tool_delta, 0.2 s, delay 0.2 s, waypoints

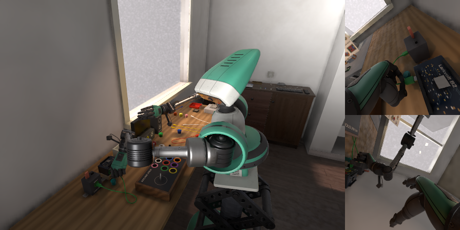R -189 467 1006, -97 14 -19, 13 -36 -93, 96, tips 15 -12 123, 21 106 124, 4 106 125, -13 107 122, -28 104 102. L -292 707 782, -6 100 7, 25 -5 97, 0, tips 16 -37 107, 19 -52 108, 7 -45 64, -10 -43 57, -22 -42 52. Base. Camera 746, 0 41 91, 100 0 0

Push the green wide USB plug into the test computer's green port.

R500501500t500500500i500500500m500500500r500500500l500500500 L507500501500500500501t502495497i501505497m500500500r500500500l500501500 B500499500
